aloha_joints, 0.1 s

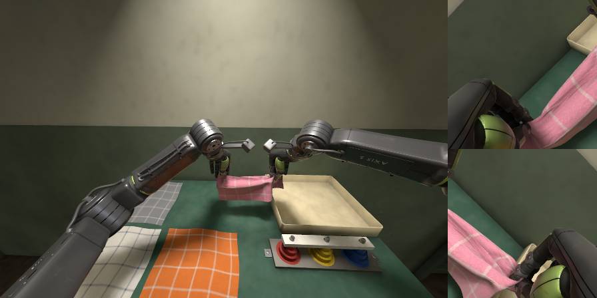R joints 115 43 -103 99 -98 64 -132, 556 -159 984, 2 2 -100, 98 20 2, 0, tips 11 42 120, 21 48 125, 4 58 123, -12 49 122, -28 49 109. L joints 80 15 -55 91 48 -99 47, 556 20 982, 0 -1 -100, -98 19 -1, 0, tips 16 -50 120, 23 -58 127, 4 -53 125, -12 -48 122, -28 -50 109. Torso joints 306. Base. Camera 115 2 1306, 90 4 -44, 4 -100 0
[1.402, 0.262, -0.953, 1.585, 0.841, -1.722, 0.825, 0.00, 0.016, -0.050, 0.120, 0.023, -0.058, 0.127, 0.004, -0.053, 0.125, -0.012, -0.048, 0.122, -0.028, -0.050, 0.109, 2.007, 0.758, -1.798, 1.726, -1.718, 1.109, -2.300, 0.00, 0.011, 0.042, 0.120, 0.021, 0.048, 0.125, 0.004, 0.058, 0.123, -0.012, 0.049, 0.122, -0.028, 0.049, 0.109, 0.306, 0.000, 0.000, 0.000]

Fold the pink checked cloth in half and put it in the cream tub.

[1.408, 0.215, -0.966, 1.586, 0.826, -1.743, 0.865, 0.00, 0.020, -0.075, 0.105, 0.019, -0.031, 0.114, 0.005, -0.043, 0.120, -0.012, -0.047, 0.122, -0.028, -0.050, 0.109, 2.017, 0.825, -1.794, 1.764, -1.708, 1.119, -2.335, 0.00, 0.019, 0.070, 0.106, 0.018, 0.026, 0.113, 0.004, 0.053, 0.121, -0.013, 0.048, 0.121, -0.027, 0.049, 0.109, 0.306, 0.000, 0.000, 0.000]
